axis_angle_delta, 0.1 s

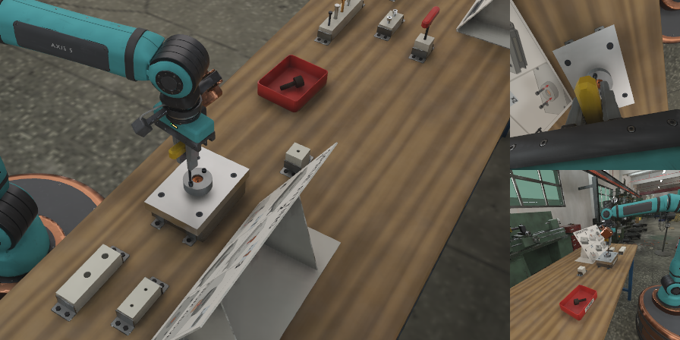R 472 317 159, 0 0 -100, -97 -26 0, 17. Camera 1228 -81 1041, -55 41 -73, 58 82 2

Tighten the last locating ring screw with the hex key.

position: 0.0 0.1 -0.3; rotation: 0.00 0.00 1.00 9.3; gripper: 0.1
